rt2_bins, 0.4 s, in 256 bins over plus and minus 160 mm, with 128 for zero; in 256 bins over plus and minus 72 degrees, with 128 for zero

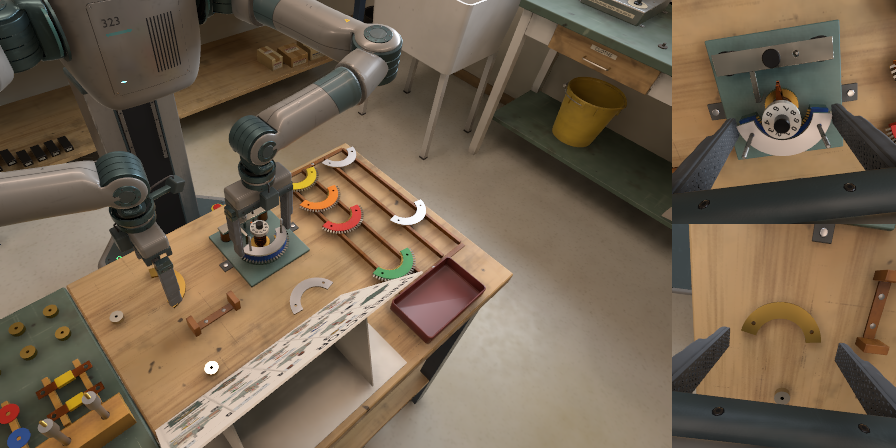R 500 -221 54, 0 0 -100, 100 -2 0, 128. L 542 2 50, 3 0 -100, 0 100 0, 113. Base. Camera 1067 -339 821, -44 48 -76, 66 75 9

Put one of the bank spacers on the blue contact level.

0 128 128 128 128 128 128 0 128 128 124 128 129 128 42 128 128 128
